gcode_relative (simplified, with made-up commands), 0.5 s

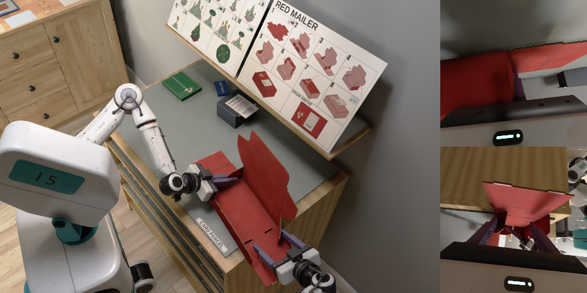R 561 -146 50, -4 85 -53, -100 -5 0, 90. L 567 124 33, 86 5 -51, -6 100 0, 2. Base. Camera 188 -565 1190, 27 57 -78, 90 -44 -1

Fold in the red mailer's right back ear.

T1 G91 G1 X-5.2 Y74.4 Z-0.5 A0.0 B0.1 C-6.6 S90.0
T2 G91 G1 X0.4 Y0.4 Z-0.1 A0.4 B0.0 C0.1 S0.0
